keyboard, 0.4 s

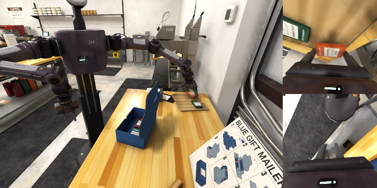R -412 502 638, 0 100 0, 83 0 56, 30. L 441 544 1064, 38 91 18, -42 0 91, 92. Base. Camera 596, 0 46 89, 100 0 0

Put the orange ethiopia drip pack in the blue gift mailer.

R> a1 w1 L> a58 r55 s49 e20 x5
